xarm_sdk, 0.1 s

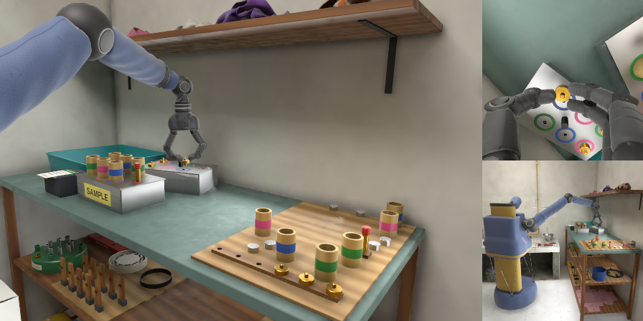R 658 -966 127, -2 -3 -100, 27 96 -3, 18, tips 0 -22 160, 15 18 160, -15 19 161. Base. Camera -521 -526 372, 85 -49 -19, -49 -87 2
arm.set_servo_cartesian([658.1, -966.4, 127.1, -178.3, -0.5, 164.3])
arm.set_gripper_position(101)
arm.move_thumb(0.0, -22.3, 159.7)
arm.move_index(15.2, 17.9, 160.2)
arm.move_middle(-15.2, 18.6, 160.6)
base.move(0.0, 0.0, 0.0)

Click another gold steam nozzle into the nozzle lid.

arm.set_servo_cartesian([710.1, -975.8, 132.9, -177.7, 0.3, 167.3])
arm.set_gripper_position(17)
arm.move_thumb(0.0, -6.3, 149.7)
arm.move_index(15.2, 6.1, 154.1)
arm.move_middle(-15.2, 4.7, 153.7)
